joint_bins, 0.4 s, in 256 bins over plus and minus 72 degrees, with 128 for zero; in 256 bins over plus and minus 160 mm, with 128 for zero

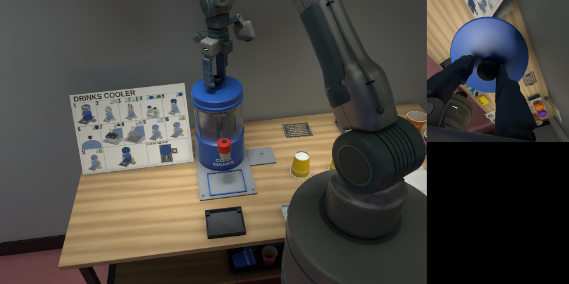R joints -10 37 86 0 57 160, 636 105 340, 0 0 -100, 50 -86 0, 46. Torso joints 254. Base. Camera -355 441 936, 74 -22 -64, -33 -94 -6

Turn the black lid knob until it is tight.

126 130 125 128 130 68 17 128 128 128 128
